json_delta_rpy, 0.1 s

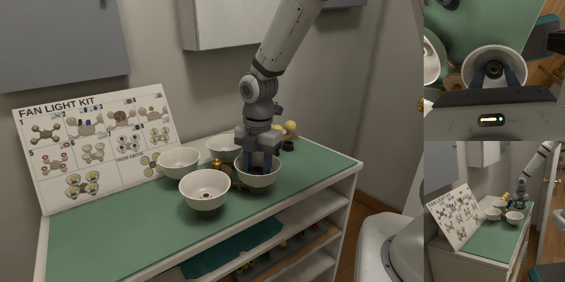R 417 -137 74, 0 0 -100, -99 15 0, 44. Base. Camera 216 378 429, 49 -76 -43, -85 -52 -7

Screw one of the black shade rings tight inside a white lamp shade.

{"arm": {"grip": 0.04}}
